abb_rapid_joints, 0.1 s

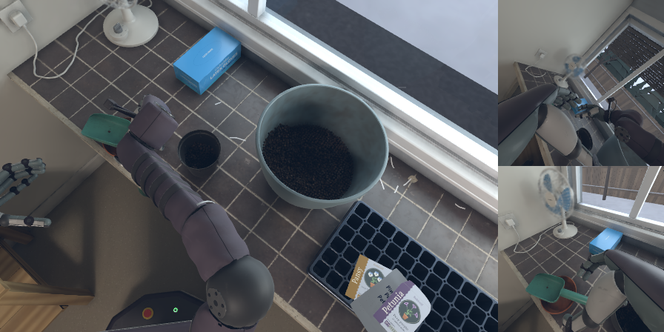R joints 17 24 38 103 -56 32 85, 684 -96 227, 7 55 -83, 91 -37 -17, 72, tips 15 -2 139, 24 85 141, 6 86 140, -9 32 70, -22 31 62. L joints -15 -21 0 131 76 16 -11, 454 39 382, 26 -95 -18, -96 -28 9, 114, tips 15 24 137, 21 -109 141, 4 -109 141, -13 -110 136, -28 -111 118. Torso joints 503. Camera 213 -315 1017, 38 -8 -92, -11 -99 4
T_ROB_R: MoveAbsJ [17.3,23.9,38.3,103.2,-56.1,31.7,85.1], vmax, fine, tool0;
T_ROB_R: g_MoveTo 72.2;
T_ROB_R: Set_thumb [14.7,-1.7,139.3];
T_ROB_R: Set_index [23.8,85.5,140.5];
T_ROB_R: Set_middle [6.3,85.7,140.4];
T_ROB_R: Set_ring [-9.2,32.0,70.0];
T_ROB_R: Set_little [-22.0,31.4,62.3];
T_ROB_L: MoveAbsJ [-15.2,-21.0,-0.3,130.8,75.6,16.2,-11.4], vmax, fine, tool0;
T_ROB_L: g_MoveTo 114.2;
T_ROB_L: Set_thumb [15.0,24.4,137.4];
T_ROB_L: Set_index [21.1,-109.3,140.6];
T_ROB_L: Set_middle [4.0,-109.3,140.5];
T_ROB_L: Set_ring [-12.6,-110.0,135.9];
T_ROB_L: Set_little [-28.0,-111.1,118.1];
Set_torso [502.6];

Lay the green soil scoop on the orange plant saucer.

Stop;
